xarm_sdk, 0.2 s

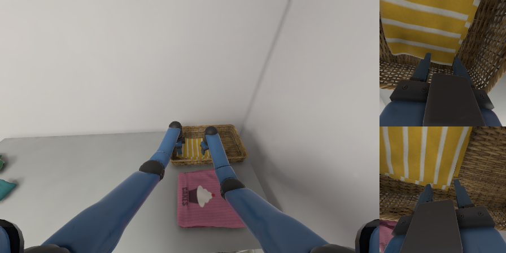R 666 -122 862, 13 1 -99, 42 -90 5, 52. L 687 69 860, 2 -8 -100, -100 -3 -2, 54. Base. Head 0 42. Camera 114 0 1600, 74 0 -67, 0 -100 0
right.set_servo_cartesian([666.1, -121.9, 861.8, 177.3, -7.2, 25.5])
right.set_gripper_position(471)
left.set_servo_cartesian([686.7, 69.5, 860.1, -178.7, -4.4, -88.2])
left.set_gripper_position(491)
base.move(0.0, 0.0, 0.0)
head.move(0.0, 42.0)

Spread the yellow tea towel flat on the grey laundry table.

right.set_servo_cartesian([664.3, -118.8, 859.3, 178.0, -8.0, 16.9])
left.set_servo_cartesian([689.1, 72.6, 858.7, -179.3, -4.9, -88.1])
base.move(0.0, -0.1, 0.0)
head.move(0.0, 42.2)
